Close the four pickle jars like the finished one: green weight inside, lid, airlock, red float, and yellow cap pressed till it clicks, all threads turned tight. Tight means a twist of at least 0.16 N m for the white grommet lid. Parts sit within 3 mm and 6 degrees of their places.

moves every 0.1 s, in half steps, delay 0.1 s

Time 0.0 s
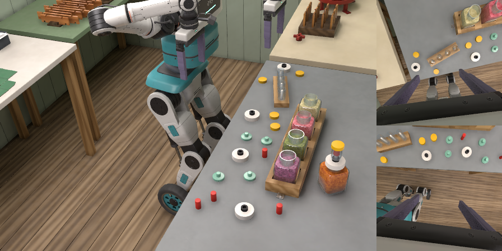C537 R490717619500600500451500413128e416661615 L572719672500600500451500413128e582659746

hold
R500494500 L500494500
R500480500e500482500 L500480500e500482500
R500464500e500464500 L500464500e500464500
R500454500e500454500 L500454500e500454500
R500454500e500454500 L500454500e500456500
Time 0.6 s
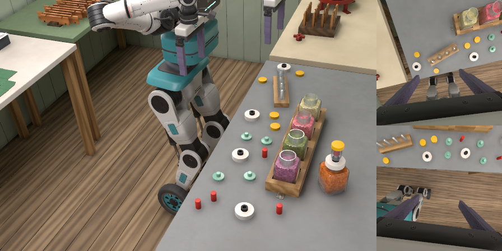C537 R490711619500600500451500413128e416657615 L572713672500600500451500413128e582655746

R500460500e500458500 L500460500e500458500
R500476500e498472499 L500476500e502470501
hold
hold
hold
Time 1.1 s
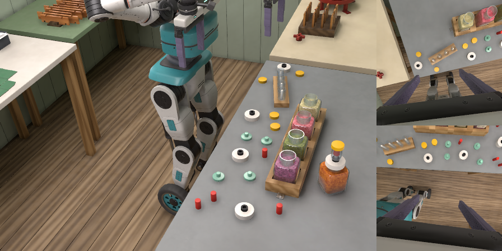C537 R490704619500600500451500413128e416648615 L572706672500600500451500413128e582646746

hold
hold
L500500500 B500500498
B500500493
B500500486
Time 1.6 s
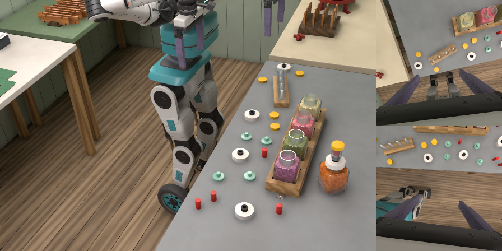C537 R490704619500600500451500413128e416648615 L572706671500600500451500413128e582646746

B500500477
L498500499 B500500468
R497500500 B500500461
B500500454
L498500499 B500500447
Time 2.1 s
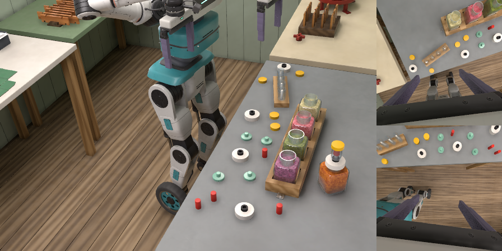C537 R475704619500600500440500420128e401648625 L564706659500600500440500420128e583646732

B500500441
B500500436
R498500499 B500500431
B500500426
B500500423
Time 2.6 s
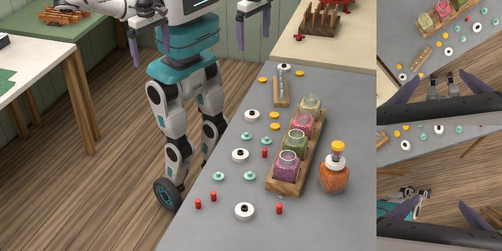C537 R451704622500600500424500436128e382648641 L546706642500600500424500435128e581646711

B500500420
B500500419
B500500418
B500500418
B500500419
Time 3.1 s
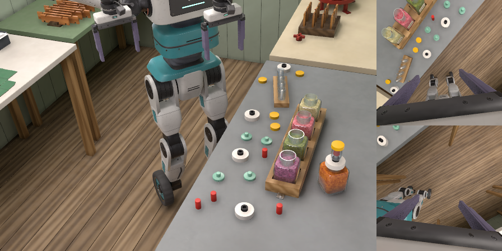C537 R420704636500600500408500462128e360648674 L516706626500600500408500462128e571646681

B500500421
B500500423
B500500426
B500500431
B500500436
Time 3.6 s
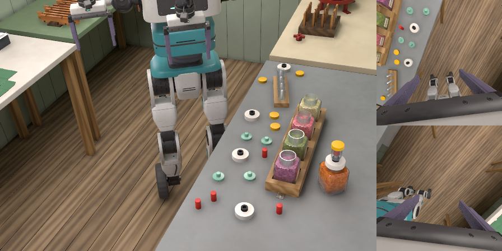C537 R395704657500600500400500490128e349648712 L485706619500600500400500490128e553646656

B500500441
B500500447
B500500454
B500500462
R502500499 B500500469
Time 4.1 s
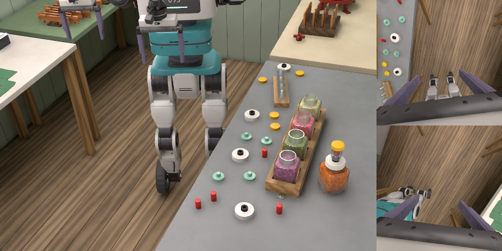C537 R382704675500600500401500511128e349648740 L462706620500600500401500511128e535646641

B500500477
L502500499 B500500485
R501500497 B500500493
L502500499 B503500499
B511500501
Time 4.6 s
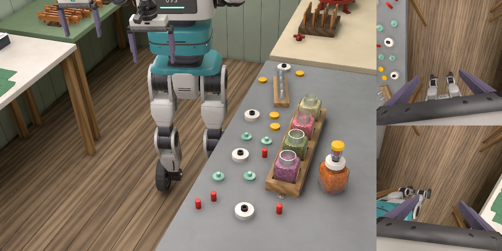C537 R379704681500600500401500517128e350648749 L456706621500600500401500517128e529646637

B521500500
B530500500
B538500500
B545500500
B552500500
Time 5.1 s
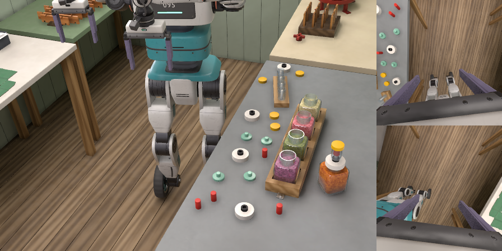C537 R377704666500600500401500517128e348648737 L453706606500600500401500517128e527646625

B558500500
B563500500
B566500500
R500500500 B568500500
B568500500
